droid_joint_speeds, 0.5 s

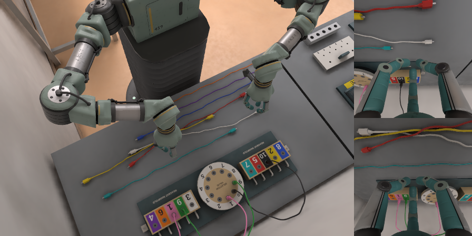R joints 107 41 -113 114 107 -87 44, 512 -213 940, 25 -7 -96, 56 83 9, 15, tips 0 -15 147, 14 8 147, -13 8 147. L joints 100 37 -103 110 109 -93 41, 522 166 940, 23 1 -97, -48 87 -10, 16, tips 0 16 146, 14 -8 147, -14 -8 147. Torso joints 341. Base. Camera 716 -299 1868, -30 17 -94, 48 88 0

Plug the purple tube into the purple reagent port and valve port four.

[0.10, -0.44, -0.20, 0.15, 0.40, -0.27, 0.08, 0.90, 0.000, 0.000, 0.000, 0.000, 0.000, 0.000, 0.000, 0.000, 0.000, 0.16, 0.13, -0.33, 0.32, 0.23, -0.39, -0.07, 0.89, 0.000, 0.000, 0.000, 0.000, 0.000, 0.000, 0.000, 0.000, 0.000, 0.000, 0.000, 0.000, 0.000]
